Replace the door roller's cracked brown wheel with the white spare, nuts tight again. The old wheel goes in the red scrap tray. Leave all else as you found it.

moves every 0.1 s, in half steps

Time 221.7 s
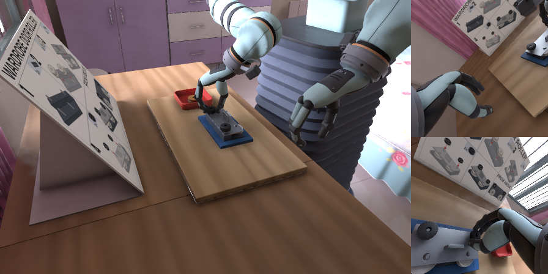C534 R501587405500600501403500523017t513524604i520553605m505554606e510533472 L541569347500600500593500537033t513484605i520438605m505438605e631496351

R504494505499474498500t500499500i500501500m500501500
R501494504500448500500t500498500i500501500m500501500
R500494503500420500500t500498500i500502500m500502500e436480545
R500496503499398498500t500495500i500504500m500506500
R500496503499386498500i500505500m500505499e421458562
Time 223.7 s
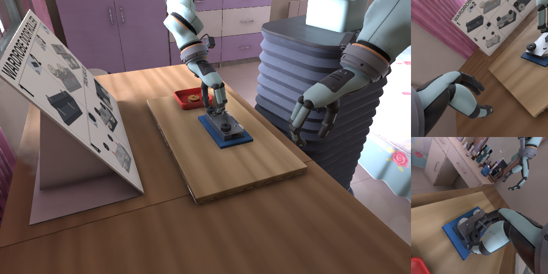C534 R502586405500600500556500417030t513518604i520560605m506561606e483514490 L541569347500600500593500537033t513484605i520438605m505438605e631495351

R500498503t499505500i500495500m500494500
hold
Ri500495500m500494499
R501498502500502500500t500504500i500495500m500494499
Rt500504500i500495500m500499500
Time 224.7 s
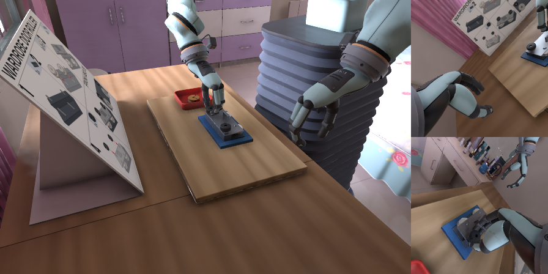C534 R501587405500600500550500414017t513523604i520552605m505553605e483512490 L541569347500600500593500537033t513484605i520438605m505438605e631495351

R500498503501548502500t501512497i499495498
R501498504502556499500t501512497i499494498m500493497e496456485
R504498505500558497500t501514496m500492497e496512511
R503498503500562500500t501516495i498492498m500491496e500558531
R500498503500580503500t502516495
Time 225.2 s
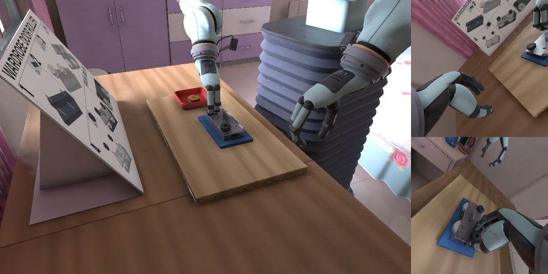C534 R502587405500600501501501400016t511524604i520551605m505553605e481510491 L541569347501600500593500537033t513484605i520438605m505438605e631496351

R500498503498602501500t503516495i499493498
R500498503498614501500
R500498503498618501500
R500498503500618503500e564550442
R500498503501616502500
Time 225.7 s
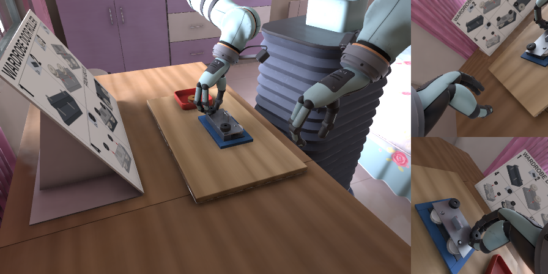C534 R501587405501600500414501449016t512524604i521551605m505553605e493527485 L541569347501600500593500537033t513484605i520438605m505438605e631496351

R503498503501616502500e585534430
R503498503501612502500
R504498505503576500500
R504498507503530500500
hold
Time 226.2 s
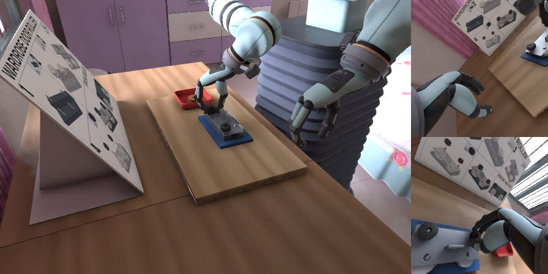C534 R501587404500600499403500524015t512524604i521551605m505553605e509532472 L541569347500600500593500537033t513484605i520438605m505438605e631496351

hold
R504498505t502513496i498494498m500492497
R504496505503494500500t500506499i499497499m500497499
R504496505503474500500t500499500i501500500m499500500
R504494505500450500500i500501500m500501500
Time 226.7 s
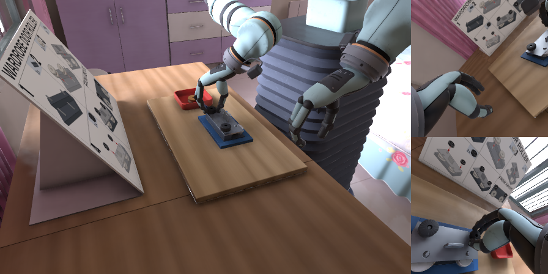C534 R501587405500600501401500515017t513524604i521553606m505554606e508532473 L541569347500600500593500537033t513484605i520438605m505438605e631496351

R501494504499420498500t499498500i500501500m500502500e436482545
R501496504502396499500t499498500i499501500m500502500
R501496504502384499500t499495500i500504500m500504500e423458560
R503496503500382497500t500495500i499507499m500505500
R500496503500382497500t500497500e439448552
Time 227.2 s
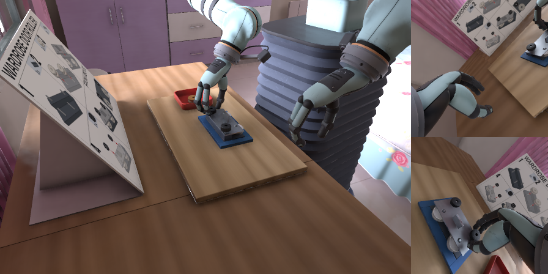C534 R502586405499600501430500429027t512519604i521558606m505559606e489524488 L541569347500600500593500537033t513484605i520438605m505438605e631496351

R500496503499386498500i499503499
R500496503497400497500e467440517
R500496503499414496500i500499500
R500494503500422497500e493418467
R496494501499432498500e502446467
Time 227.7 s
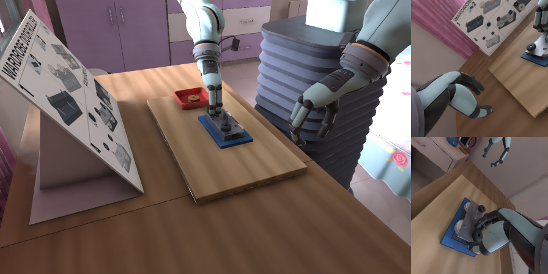C534 R503587406499600501515501401031t512518604i520561605m505561606e481507490 L541569347500600500593500537033t513484605i520438605m505438605e631495351

R493492498499440498500
R499494498499446498500
R501496502497458497500
R501498504499474498500
R503498503500488500500
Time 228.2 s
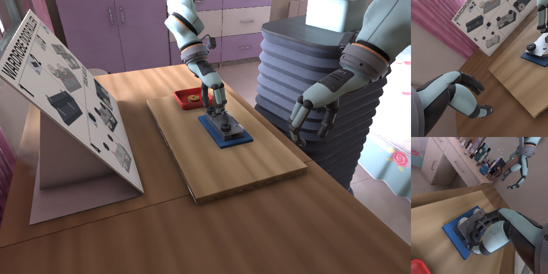C534 R502587405500600500555500417031t512518604i520560605m505561606e483513490 L541569347501600500593500537033t513484605i520438605m505438605e631495351

hold
hold
hold
R500498503t500505500i500497500m500494499
R498498501
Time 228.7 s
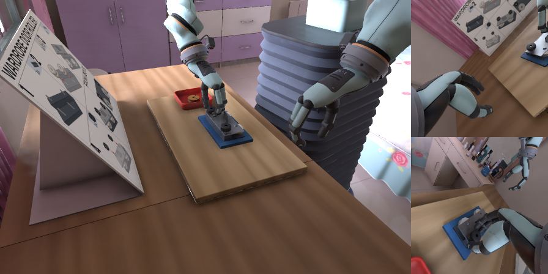C534 R502587405500600500556500417026t512520604i520559605m505558605e483513490 L541569347501600500593500537033t513484605i520438605m505438605e631495351

R498496501500502500500t500505500i500496500m500494499
Rt500504500i500496500m500495500
Rt500504500m500498500
R501496502500502500500t500499500i500496500m500501500
hold
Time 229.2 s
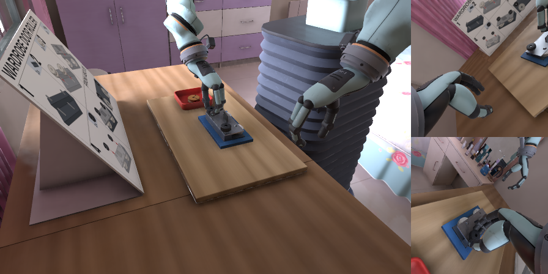C534 R501586405500600500555500416020t513522605i520554605m506555605e483513490 L541569347500600500593500537033t513484605i520438605m505438605e631495351

R501498504500506500500t500504499i499500500m500497499
R500498503501524502500t501511497i499498499m500494498
R501498502501540502500i499497499
R501498502498548501500t501511497i500496498m499494498e497426468
R501496504500548500500t501512497i500495499e502436470
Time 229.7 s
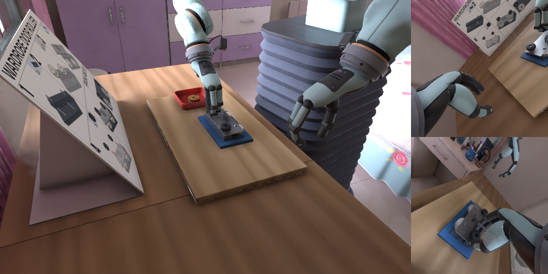C534 R501587405499600500527501404017t512524604i520553605m505554605e482503486 L541569348501600500593500537033t513484605i520438605m505438605e631496351

R504496505500548497500t502514496m499494498e497500505
R504496502499548498500t502515496i499494499m500492498e494554533
R501498504500560500500t503516495m500492497e501578536
R501498504500586500500i499495498
R501498502498608501500
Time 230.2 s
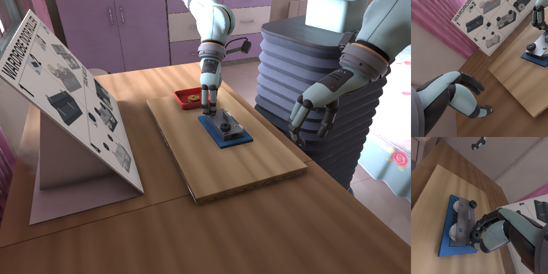C534 R502587405501600501464501407016t512526604i520553605m505554605e482514491 L541569348501600500593500537033t513484605i520438605m505438605e631496351

R500498500500616503500
R500498500500618503500e558552448
R501498502500618503500
R501496502501616502500e578536434
R501498504501616502500
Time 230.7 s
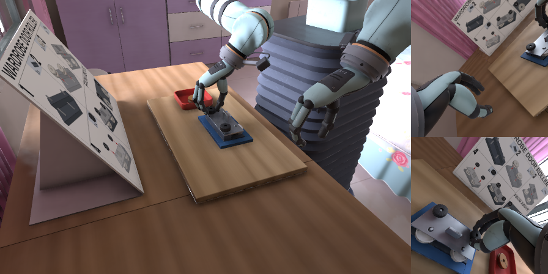C534 R501587404501600499400501490016t512525604i520553605m505554605e498528479 L541569347501600500593500537033t513484605i520438605m505438605e631496351

R501498504501598502500
R504498505503552500500
hold
hold
Rt503510498i498495499m500493498
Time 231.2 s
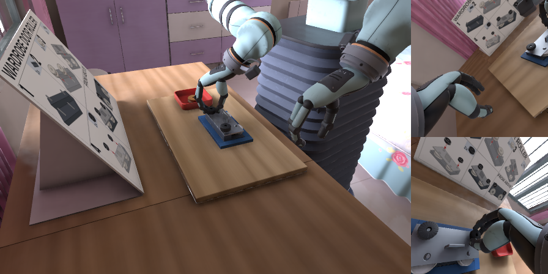C534 R501587405500600500403500524016t512525604i520553605m505554605e508530471 L541569347501600500593500537033t513484605i520438605m505438605e631496351

Rt502506499i499497500m500496499
Rt500501500i500499500m500499500
R501496504500490500500t499500500i501500500m500501500
R501496504500468500500t499499499i500501499m500501499
R501494504500440500500t499499499i500502499m500502499e451488532
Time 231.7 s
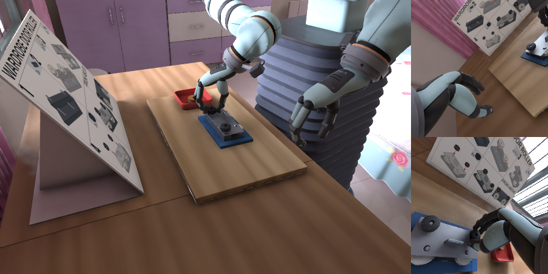C534 R502587405500600500400500506020t512523604i521555605m505556605e506530473 L541569347500600500593500537033t513484605i520438605m505438605e631496351

R500494503500412500500t500498500i500503500m500503500
R500496503500392500500t500495500i500505500m500505500
R501496504499384498500t500495500e427458562
R501496504499382498500
R500496503499382498500t501499500m501501500
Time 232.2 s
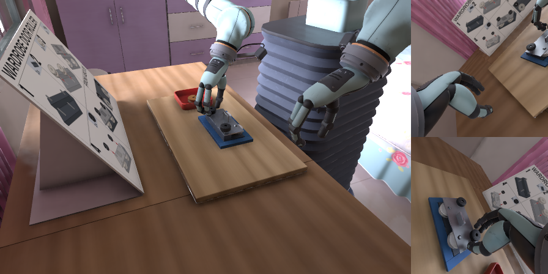C534 R502587405499600501444500417030t512518604i521560605m505561605e487521488 L541569347500600500593500537033t513484605i520438605m505438605e631496351

R500496503500390497500e460442530
R500494503500406497500
R501494502497420497500e486426480
R500496503499428496500
R493494501499438498500e506456469
